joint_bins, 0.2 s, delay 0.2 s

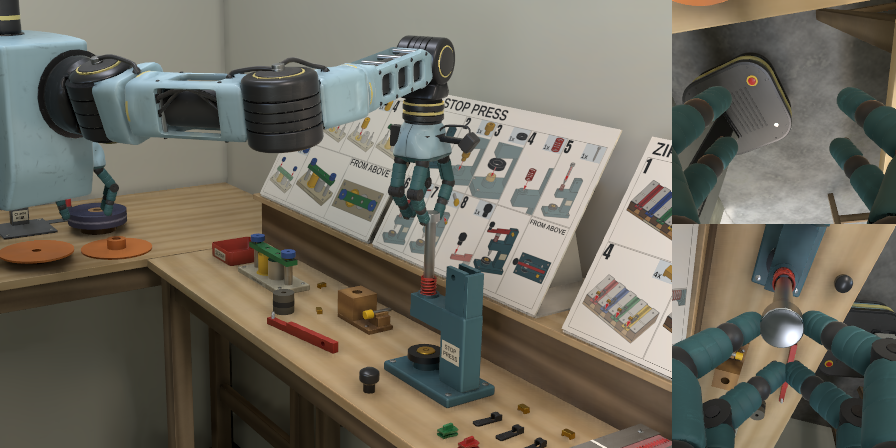R joints 107 83 -101 93 -88 96 5, 434 -482 1057, 1 0 -100, -100 -8 -1, 20, tips 18 -19 131, 19 17 131, -19 6 130, -19 -5 130. L joints 69 78 -84 133 -103 83 31, 347 264 940, 1 0 -100, 91 -42 0, 62, tips 19 39 131, 19 -39 131, -19 -39 131, -19 40 131. Torso joints 744. Base. Camera -691 -1350 1432, 71 65 -27, 68 -73 1

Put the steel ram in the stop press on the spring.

124 128 126 129 127 122 129 12 128 128 128 128 128 128 128 128 128 128 128 128 128 128 128 128 128 128 128 144 128 128 128 128 128 128 128 128 128 128 128 128 128 128 128 128
